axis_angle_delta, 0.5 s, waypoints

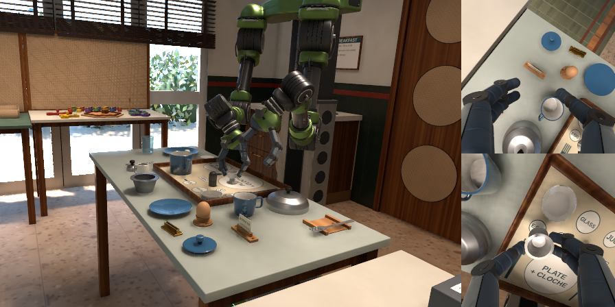R 416 223 95, 0 -1 -100, 59 -81 1, 35, tips 0 -26 145, 12 25 147, -12 26 147. L 482 457 207, 37 21 -90, 50 -87 0, 56, tips 0 37 145, 12 -36 146, -12 -36 146. Base. Camera 1059 1275 448, -50 -84 -23, -86 50 5

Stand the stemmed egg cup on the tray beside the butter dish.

right position: 0.1 0.3 -2.4; rotation: 0.64 -0.36 0.68 0.6; gripper: 2.0; thumb: 0.0 0.5 -0.1; index: 0.0 -0.4 -0.1; middle: 0.0 -0.5 -0.1
left position: 0.0 0.0 0.0; rotation: 0.06 -0.09 0.99 0.5; gripper: 5.7; thumb: 0.0 0.1 0.0; index: 0.0 0.0 0.0; middle: 0.0 0.0 0.0
base: 0.0 0.0 0.0
